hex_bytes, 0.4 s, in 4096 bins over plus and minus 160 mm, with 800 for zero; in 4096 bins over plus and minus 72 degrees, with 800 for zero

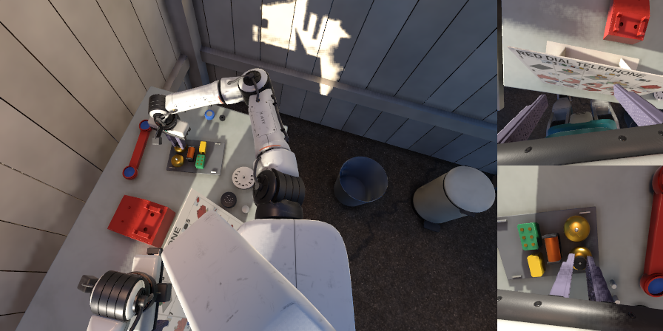R -276 1016 480, 0 100 0, -94 0 35, 22. L -201 740 -22, 0 100 0, 3 0 100, 128. Base. Camera 1058, -1 93 36, 100 1 0

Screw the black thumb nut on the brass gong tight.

7FA8048018047FE7FEB55800800800800800800000800800800
